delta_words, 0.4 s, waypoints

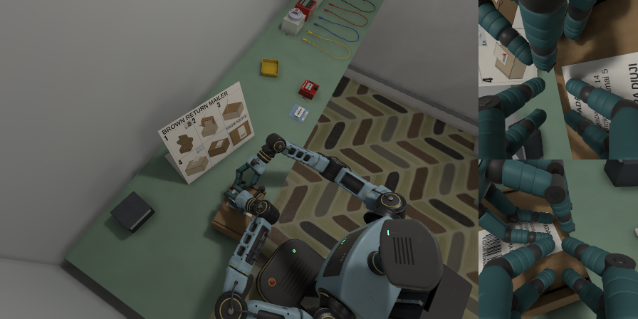R 84 977 388, -60 54 -60, -72 -2 70, 5, tips 18 -11 131, 19 11 131, -19 11 131, -19 -11 131. L 45 983 338, -52 69 50, 50 72 -48, 19, tips 19 15 129, 19 -20 131, -19 -20 131, -19 14 129. Base. Camera 1094, 7 89 45, 100 -8 0

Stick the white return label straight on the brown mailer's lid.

R down 9 tipright 1 close 1t500500500i500500499m500499501r500501500 L right 42 down 6 near 20 tipaway 0 open 10t500510503i500501500m500501500r500513503 B500500500
